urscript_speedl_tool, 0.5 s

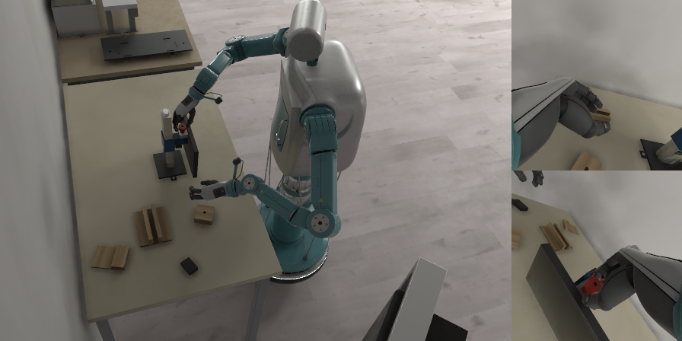R -176 1381 1375, -12 99 -9, -75 -14 -64, 24, tips 15 20 124, 15 74 125, 6 43 74. L -90 1374 1072, -54 57 62, 75 0 66, 30, tips 16 -24 124, 21 -70 125, 4 -69 125. Base. Camera 1596, 7 76 64, 100 -9 0

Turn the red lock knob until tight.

speedl(in_tool([-0.003, 0.001, 0.002, -0.01, 0.23, -1.54]), a=5) # right
rq_move(191) # right
set_thumb([0.000, 0.000, 0.000]) # right
set_index([0.000, 0.000, 0.000]) # right
set_middle([0.000, 0.000, 0.000]) # right
speedl(in_tool([0.000, 0.000, 0.000, 0.00, 0.00, 0.00]), a=5) # left
rq_move(174) # left
set_thumb([0.000, 0.000, 0.000]) # left
set_index([0.000, 0.000, 0.000]) # left
set_middle([0.000, 0.000, 0.000]) # left
set_base([0.000, 0.000, 0.000])
